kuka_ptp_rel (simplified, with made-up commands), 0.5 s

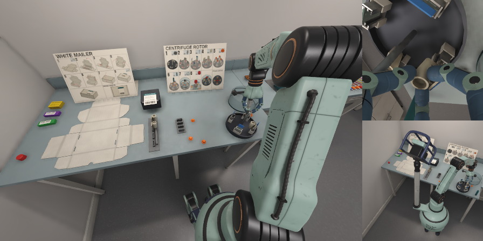R joints 33 27 88 -8 73 24, 358 -301 977, -34 -5 -94, 57 -80 -16, 17, tips 0 -17 145, 13 7 145, -16 8 145. Torso joints 238. Base. Head -17 53. Camera 45 188 1477, 57 -18 -80, -29 -96 0

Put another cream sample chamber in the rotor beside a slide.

PTP_REL {A1 -0.11, A2 0.92, A3 0.68, A4 -0.06, A5 -1.57, A6 0.35}
GRIP(1.7)
SET_thumb({thumb_x 0.0, thumb_y 1.1, thumb_z -0.1})
SET_middle({middle_x -1.1, middle_y -1.1, middle_z 0.0})
